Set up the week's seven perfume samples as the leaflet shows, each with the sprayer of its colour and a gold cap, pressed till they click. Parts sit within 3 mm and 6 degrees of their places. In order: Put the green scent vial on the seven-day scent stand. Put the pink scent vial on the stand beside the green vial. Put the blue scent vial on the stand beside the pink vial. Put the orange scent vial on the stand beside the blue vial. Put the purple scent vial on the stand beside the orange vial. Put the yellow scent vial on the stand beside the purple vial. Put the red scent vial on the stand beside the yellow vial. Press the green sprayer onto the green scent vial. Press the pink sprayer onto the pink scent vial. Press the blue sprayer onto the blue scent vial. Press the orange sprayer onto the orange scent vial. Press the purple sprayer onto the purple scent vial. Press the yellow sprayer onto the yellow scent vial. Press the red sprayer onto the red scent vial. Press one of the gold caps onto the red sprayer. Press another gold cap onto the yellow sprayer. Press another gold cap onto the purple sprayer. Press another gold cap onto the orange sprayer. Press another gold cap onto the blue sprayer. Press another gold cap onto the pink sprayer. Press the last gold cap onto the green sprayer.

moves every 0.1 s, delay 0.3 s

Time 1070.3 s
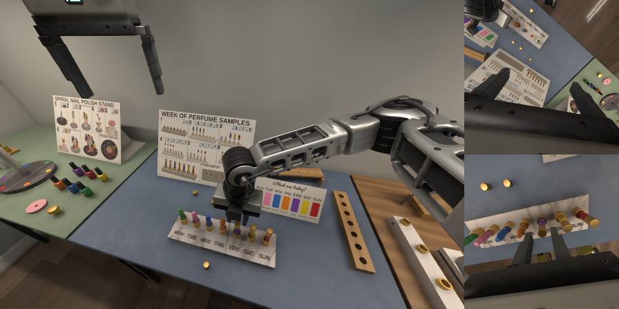C540 R505606309500600500597500477032e576534314 L455525323500600500401500485110e407492274

R488537536500500500500
R488537532500502500500
R489533526
R492527519501502500500
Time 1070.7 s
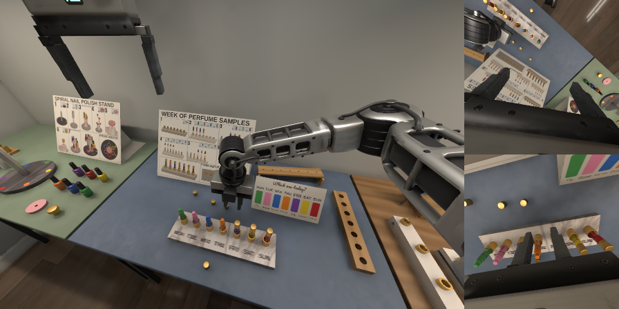C540 R501615324500600500598500479032e570540315 L455525323500600500401500485110e407492274

R494521513
R497514507
hold
hold
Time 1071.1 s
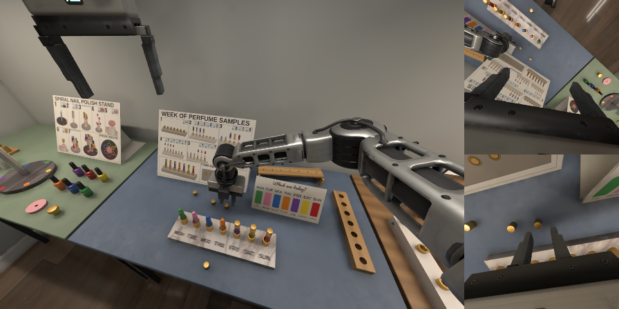C540 R498628333501600499597499476032e563547315 L455525323500600500401500485110e407492274

R500500500
hold
R500504500
R500511500
R500515500
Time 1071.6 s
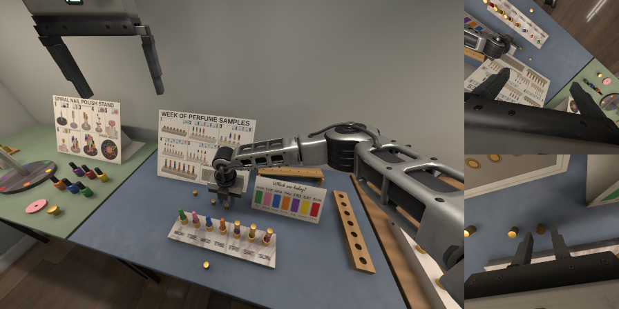C540 R497629334500600500597500476032e562548315 L455525323500600500401500485110e407492274

R500514499
R500510499
R500505500
R500503500
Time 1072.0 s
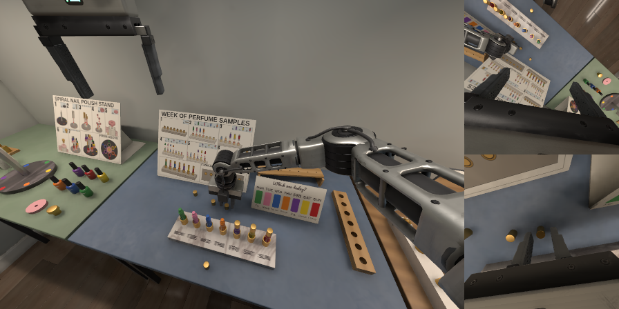C540 R497634334500600500597500476032e561551314 L455525323500600500401500485110e407492274

hold
hold
hold
R499500500500500501468
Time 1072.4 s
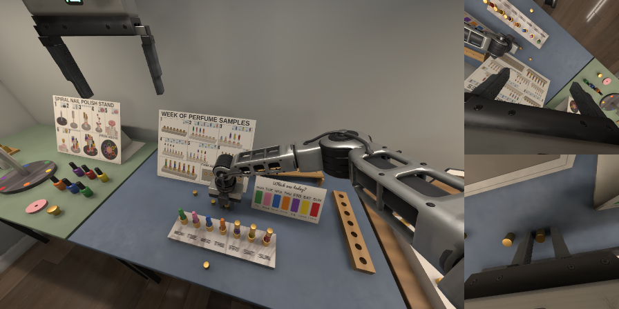C540 R498636333500600500597500476032e560552314 L455525323500600500401500485110e407492274

hold
R500500500500500500500
hold
R500492500
R500479500
